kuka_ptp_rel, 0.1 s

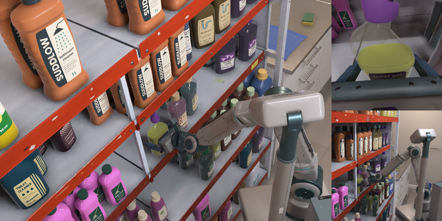R joints -67 13 3 123 50 -31 144, 343 515 1182, 65 65 -39, 71 -71 1, 110. Torso joints 583. Camera -696 440 2370, 70 1 -71, -10 -99 -12

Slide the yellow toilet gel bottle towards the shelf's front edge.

PTP_REL {A1 -0.48, A2 -1.76, A3 0.37, A4 2.06, A5 1.15, A6 -0.45, A7 -0.48}
